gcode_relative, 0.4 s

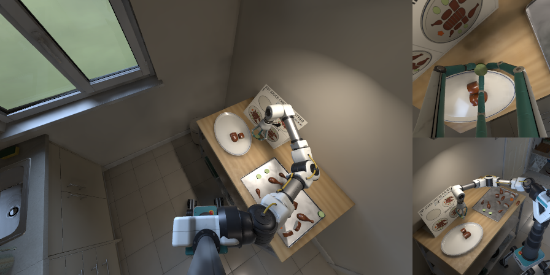R 582 -421 88, -1 2 -100, -76 65 2, 29, tips 0 -22 199, 18 10 199, -17 10 200. Base. Camera 63 -14 1036, 49 -1 -87, -4 -100 -1

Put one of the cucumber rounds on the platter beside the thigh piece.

G91 G1 X57.9 Y43.2 Z-14.8 A-0.3 B0.0 C4.7 S14.1
